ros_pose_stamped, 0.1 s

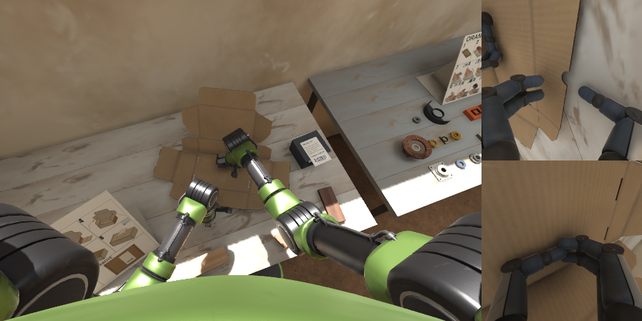R 513 81 4, 11 52 -85, 2 85 53, 0, tips 0 -2 127, 12 5 130, -12 4 130. L 343 116 19, 45 -3 -89, -89 9 -46, 46, tips 0 32 130, 12 -32 131, -12 -32 130. Base. Camera 91 2 902, 44 1 -90, 2 -100 0
right_pose: {position: {x: 0.5130, y: 0.0808, z: 0.0036}, orientation: {x: 0.025, y: 0.961, z: 0.272, w: 0.049}}
right_gripper: {position: 0.0000}
right_thumb: {thumb_x: 0.0000, thumb_y: -0.0017, thumb_z: 0.1270}
right_index: {index_x: 0.0115, index_y: 0.0047, index_z: 0.1303}
right_middle: {middle_x: -0.0115, middle_y: 0.0043, middle_z: 0.1304}
left_pose: {position: {x: 0.3426, y: 0.1155, z: 0.0185}, orientation: {x: -0.653, y: 0.720, z: -0.170, w: 0.161}}
left_gripper: {position: 0.0465}
left_thumb: {thumb_x: 0.0000, thumb_y: 0.0319, thumb_z: 0.1296}
left_index: {index_x: 0.0115, index_y: -0.0317, index_z: 0.1305}
left_middle: {middle_x: -0.0115, middle_y: -0.0317, middle_z: 0.1305}
base: {forward: 0.0000, left: 0.0000, turn_left: 0.000}

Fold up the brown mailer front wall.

right_pose: {position: {x: 0.5046, y: 0.0820, z: -0.0138}, orientation: {x: 0.033, y: 0.952, z: 0.300, w: 0.044}}
right_thumb: {thumb_x: 0.0000, thumb_y: 0.0069, thumb_z: 0.1210}
right_index: {index_x: 0.0115, index_y: -0.0043, index_z: 0.1248}
right_middle: {middle_x: -0.0115, middle_y: -0.0047, middle_z: 0.1249}
left_pose: {position: {x: 0.3491, y: 0.1148, z: 0.0133}, orientation: {x: -0.653, y: 0.720, z: -0.170, w: 0.160}}
left_gripper: {position: 0.0481}
left_thumb: {thumb_x: 0.0000, thumb_y: 0.0333, thumb_z: 0.1295}
left_index: {index_x: 0.0115, index_y: -0.0317, index_z: 0.1304}
left_middle: {middle_x: -0.0115, middle_y: -0.0323, middle_z: 0.1303}
base: {forward: 0.0002, left: 0.0000, turn_left: 0.000}
